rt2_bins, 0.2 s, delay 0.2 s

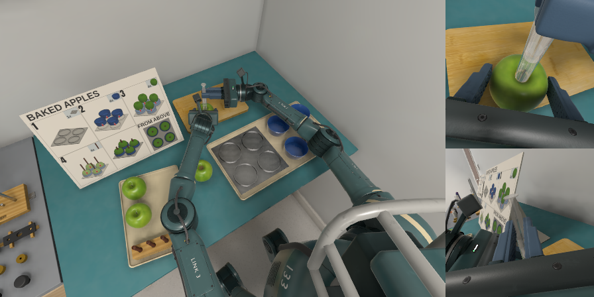R 730 -98 167, 49 87 2, 87 -49 -1, 12. L 731 -95 66, 69 -44 -57, -54 -84 0, 77. Base. Camera 195 178 774, 42 -29 -86, -54 -84 2

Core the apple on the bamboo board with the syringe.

0 128 128 116 128 128 128 192 128 128 128 128 128 128 100 128 128 128
